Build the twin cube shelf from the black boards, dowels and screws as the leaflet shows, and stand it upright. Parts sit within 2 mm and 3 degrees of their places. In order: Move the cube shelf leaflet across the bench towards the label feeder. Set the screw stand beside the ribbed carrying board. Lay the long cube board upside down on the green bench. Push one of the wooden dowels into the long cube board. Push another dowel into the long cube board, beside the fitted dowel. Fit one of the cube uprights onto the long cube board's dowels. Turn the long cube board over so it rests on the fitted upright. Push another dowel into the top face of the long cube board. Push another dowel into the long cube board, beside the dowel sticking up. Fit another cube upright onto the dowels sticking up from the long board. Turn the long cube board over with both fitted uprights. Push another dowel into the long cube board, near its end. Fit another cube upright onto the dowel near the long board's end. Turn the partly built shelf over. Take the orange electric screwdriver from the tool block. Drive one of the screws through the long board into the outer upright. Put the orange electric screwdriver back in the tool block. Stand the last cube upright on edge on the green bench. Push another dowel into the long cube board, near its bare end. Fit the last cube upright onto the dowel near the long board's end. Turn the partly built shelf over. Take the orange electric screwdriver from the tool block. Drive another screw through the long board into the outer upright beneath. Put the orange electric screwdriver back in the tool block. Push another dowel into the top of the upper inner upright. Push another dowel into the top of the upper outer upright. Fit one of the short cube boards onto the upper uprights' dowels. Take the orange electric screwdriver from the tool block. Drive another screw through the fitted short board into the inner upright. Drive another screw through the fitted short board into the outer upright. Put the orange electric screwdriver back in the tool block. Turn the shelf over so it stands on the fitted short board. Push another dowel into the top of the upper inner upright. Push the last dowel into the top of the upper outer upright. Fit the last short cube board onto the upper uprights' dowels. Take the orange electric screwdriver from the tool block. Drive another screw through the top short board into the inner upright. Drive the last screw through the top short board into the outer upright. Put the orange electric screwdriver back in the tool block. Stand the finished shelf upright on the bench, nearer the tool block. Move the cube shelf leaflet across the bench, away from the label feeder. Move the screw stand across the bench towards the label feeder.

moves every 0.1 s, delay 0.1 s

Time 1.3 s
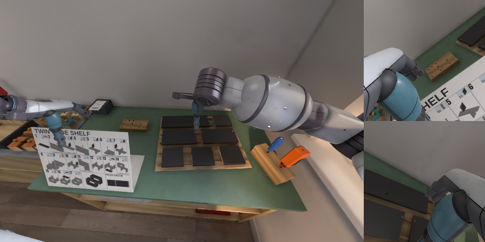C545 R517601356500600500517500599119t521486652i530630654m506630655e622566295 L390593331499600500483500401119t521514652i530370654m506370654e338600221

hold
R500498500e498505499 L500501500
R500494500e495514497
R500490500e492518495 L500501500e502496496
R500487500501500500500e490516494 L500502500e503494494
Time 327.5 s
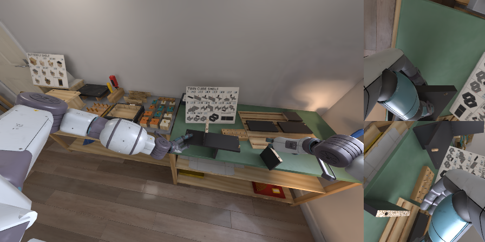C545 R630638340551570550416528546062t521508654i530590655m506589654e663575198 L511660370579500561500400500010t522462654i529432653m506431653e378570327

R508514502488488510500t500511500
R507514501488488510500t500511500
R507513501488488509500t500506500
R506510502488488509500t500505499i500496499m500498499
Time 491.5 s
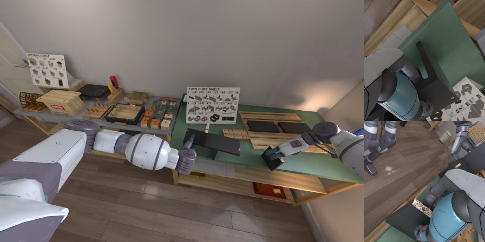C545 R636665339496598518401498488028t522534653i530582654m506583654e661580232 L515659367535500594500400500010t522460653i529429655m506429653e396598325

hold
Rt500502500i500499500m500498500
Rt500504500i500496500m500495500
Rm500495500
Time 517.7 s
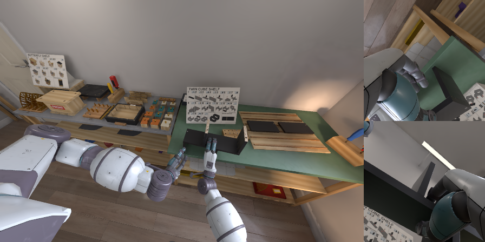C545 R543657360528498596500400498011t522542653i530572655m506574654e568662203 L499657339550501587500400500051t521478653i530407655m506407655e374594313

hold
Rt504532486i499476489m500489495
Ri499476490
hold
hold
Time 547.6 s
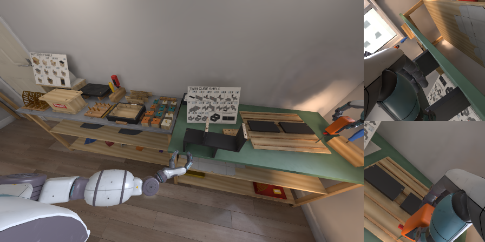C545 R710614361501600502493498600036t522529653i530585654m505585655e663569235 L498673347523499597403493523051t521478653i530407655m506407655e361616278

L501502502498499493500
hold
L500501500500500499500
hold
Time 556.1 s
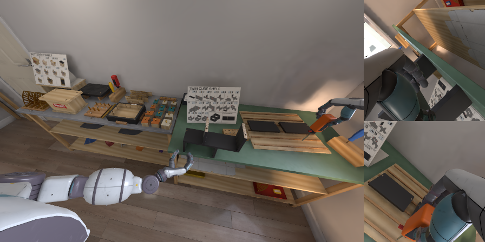C545 R689615367501600501491499600036t522529653i530585654m505585655e663571232 L498672347528495596408472526050t521477653i530407655m505407655e360614279

R450500515e499502504 L502498499506502517500
R449501515 L502499499507502517500
R450500515501499501500 L503501499507502517500
R449500515501498501500 L503502500507502517500e507489522
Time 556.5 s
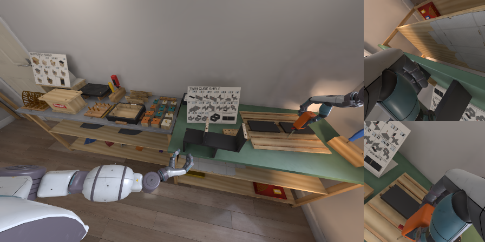C545 R668615373501600501490499599036t522529653i530585654m505585655e663572234 L499671346533493594418448525050t521477653i530407655m505407655e360611283

R450501514 L503503499506502517500
R450501515500498500500 L503503498506502517500
R449503514 L502503495505501516500
R450500515500499501500 L501498495505500516500
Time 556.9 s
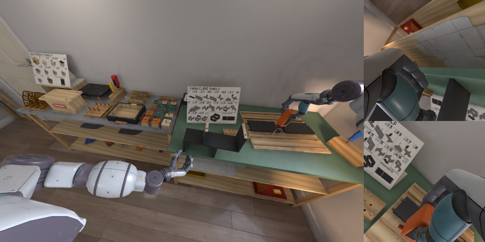C545 R648617379500600502488498599036t521529653i530585654m505585655e660576239 L501672345538492592434428521050t521477653i530407655m505407655e363607292

R450499515501499501500 L500494494505500517500
R449500515e491509521 L500491494506500517500
R449501514500498500500e490508523 L499488494506500517500
R450500514e488509525 L498487494506500517500
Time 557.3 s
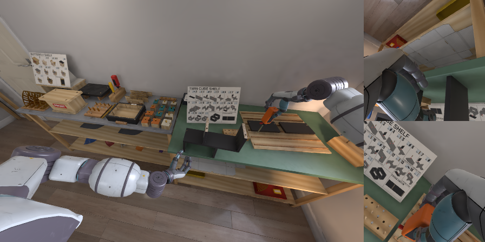C545 R627617385499600502486498599036t522529653i530585654m505585655e657580247 L501670343540494591453413515050t521477653i530407655m505407655e366605298

R449500515e486511525 L498485494506500518500
R450501515500499500500e484511526 L498486493506500518500
R450502514e483511526 L499485494506500517500
R452501514501499500500e483510526 L499484495506500516500
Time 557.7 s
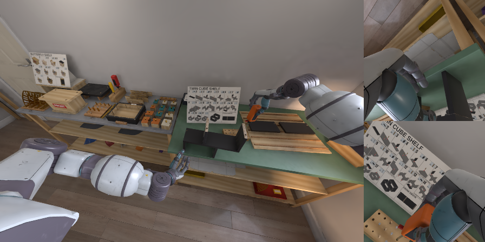C545 R604618392499600502484498599036t521529653i530585654m505585655e649586261 L500664340543497590480402506050t521477653i530407655m505407655e372602306

R458506512501499500500e484510522 L499487494505500515500
R467508510 L499488495505500513500
R479509506500499500500 L499490498504500509500
R489510502 L500494498503500506500
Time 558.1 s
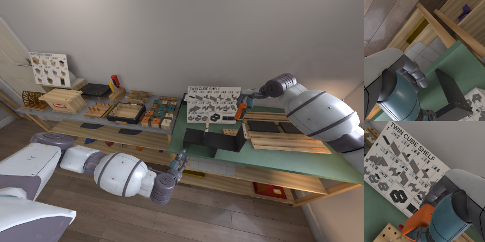C545 R591621396500600502483498599036t522529653i530585654m505585655e645589267 L499659338544499590497400500050t521477653i530407655m505407655e375601309

R496507500
R499502500
R500500500 L500499500500499500500
hold
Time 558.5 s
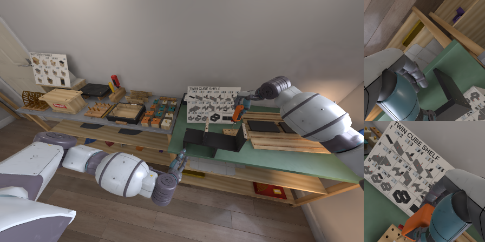C545 R589624397499600502483498599036t521529653i530585654m505585655e643591268 L499658338544499590501400498050t521477653i530407655m505407655e377601311

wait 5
R500498499
hold
hold
hold
R500502500 L502500504
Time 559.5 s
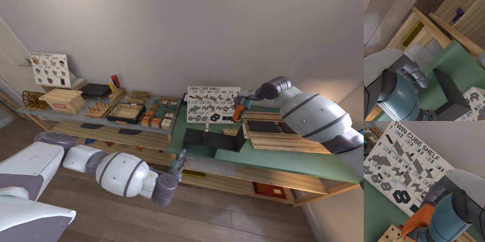C545 R589624396499600502483498599036t522529653i530585654m505585655e643591268 L499658338544499590501400498050t521477653i530407655m505407655e377601311

R500506500 L504500510e505497507
R500510500499500500500 L509500518499499499500e508495510
R500512501 L513500525e510495512
R500509501 L516498532e513494513
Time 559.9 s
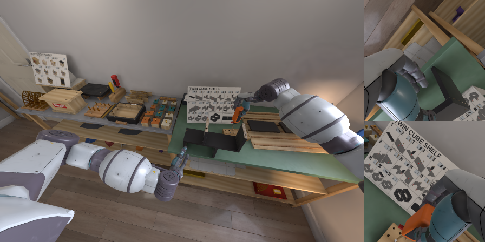C545 R589627396499600501483499599036t522529653i530585654m505585655e643592268 L502658343543499590500400499050t521477653i530407655m505407655e379600313

R500509499 L516500535e514494514
R500505499 L516499534e514494514
R500503500 L515499531e513494513
R499504500t502540486i499473490m501484493 L513500527e511495510
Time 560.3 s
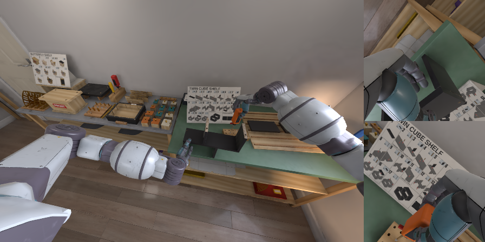C545 R589630396499600501483499599036t521529653i530585654m505585655e642593267 L509658358543499590500400499050t521477653i530407655m505407655e386598320

R499503500 L511499524e510495509
R500504499 L508500517
R500505499 L505501511
L503500506
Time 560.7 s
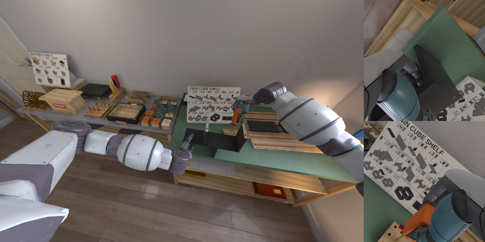C545 R589631397499600501483499599035t520529653i529584654m506585654e642593268 L513658366543499590500400499050t521477653i530407655m505407655e389597322

L502499504
hold
hold
hold
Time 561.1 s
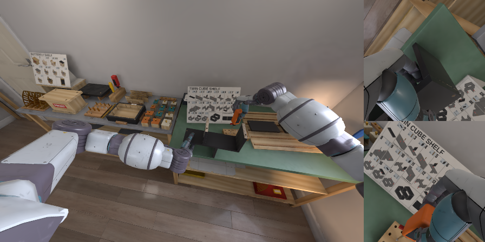C545 R589631397499600501483499599035t520529653i529584654m506585654e642593268 L513658367543500590500400499050t521477653i530407655m505407655e390596323

hold
hold
hold
hold
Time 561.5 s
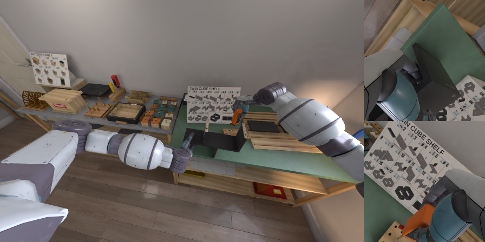C545 R589631397499600501483499599035t520529653i529584654m506585654e642593268 L513658367543500590500400499050t521477653i530407655m505407655e390596323

L500499502
Rt505540486i500474491m501484494
L500500501
hold
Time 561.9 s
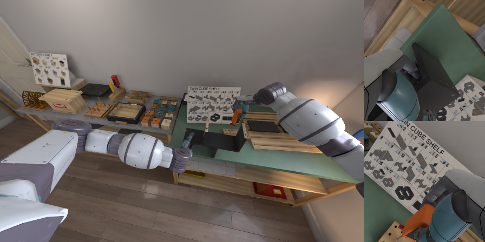C545 R589631397499600501483499599036t520529653i529584654m506585654e642593268 L513658367543499590500400499050t521477653i530407655m505407655e390596323

hold
R500500500
R500497501
R500493501
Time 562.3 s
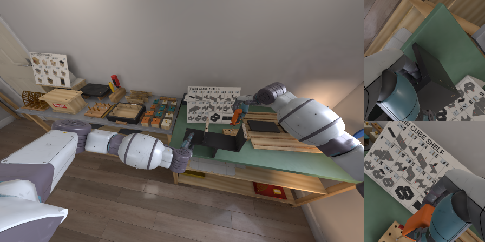C545 R589631396499600501483499599036t521529653i529584654m506584654e642593267 L513658367543500590500400499050t521477653i530407655m505407655e389596323

R500488501
R500484500
R500485499
R500486499
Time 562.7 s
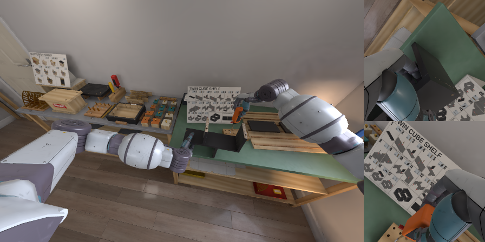C545 R589626396499600501483499599036t521528653i529584654m506584654e642592268 L513658367543499590500400499050t521477653i530407655m505407655e389596323

R500485500
R501480501
R501477500
R500478500
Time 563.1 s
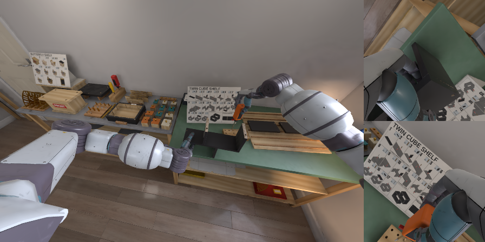C545 R589620397499600501483499599036t521528653i529584654m506584654e643590269 L513658367543499590500400499050t521477653i530407655m505407655e389596323

R499484499
R499491500499500499500
R500496500
hold
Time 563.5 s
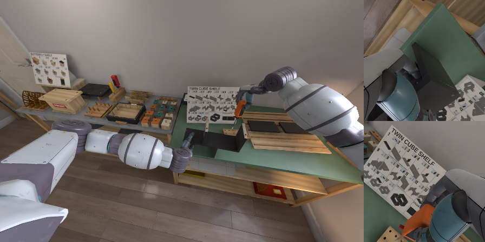C545 R589614397500600501483499599036t521528653i529584654m506584654e643588271 L513658367543499590500400499050t521477653i530407655m505407655e389596323

hold
hold
R499494499 L500501500
R497489499 L500502500
R490481498
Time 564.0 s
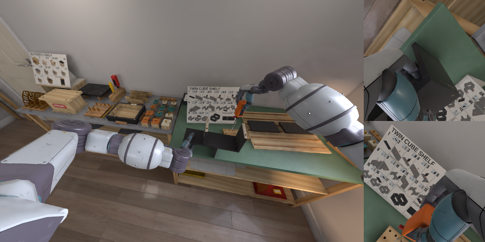C545 R589613396500600501483499599036t521528653i529584654m506584654e643587271 L513658367543500590500400499050t521477653i530407655m505407655e389596323

R481477496e498492508
R469473494e495491513
R461472493e492493516
R457470492500500500500e489494520
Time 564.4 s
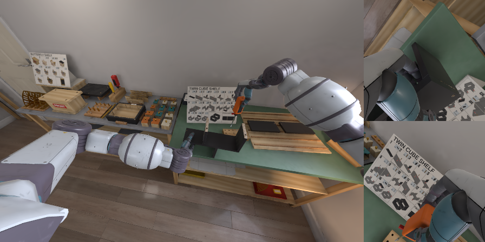C545 R579604395500600501483499599036t521528653i529584654m506584654e641584276 L513658367543499590500400499050t521477653i530407655m505407655e389596323

R459466492e488492521
R461463492e487489523
R463461493e486486524
R464460493500500501500e485485525
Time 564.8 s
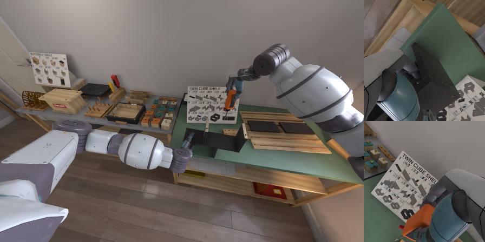C545 R563590391500600501483499599036t521528653i529584654m506584654e636580285 L513658367543499590500400499050t521477653i530407655m505407655e390596323

R464458493e484483525
R464459493500500500500t505541486m501485495
R462462492
R460469492
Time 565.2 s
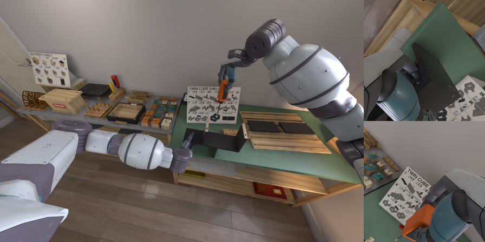C545 R550576389499600502483498599036t521528653i529584654m506584654e630575293 L513658367543499590500400499050t521477653i530407655m505407655e389596323

R458477492
R457489491
R456503491
R458518491
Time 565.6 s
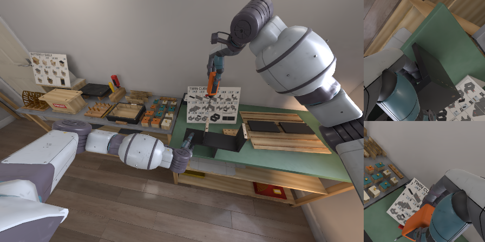C545 R533566385500600501483498599036t521529653i529584654m506584654e621570303 L513658367543499590500400499050t521477653i530407655m505407655e390596323

R461527492e482514509
R465536492e485518504
R469539493e487521502
R475539495501500501500e490523499
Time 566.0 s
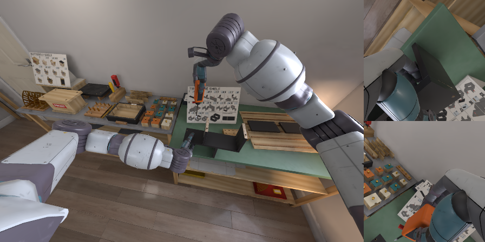C545 R517577382500600501483499599036t521529653i529584654m506584654e613575307 L513659367543500590500400499050t521477653i530407655m505407655e390596323

R482538496e493522497
R489528497 L500499500
R495519498
R499511499
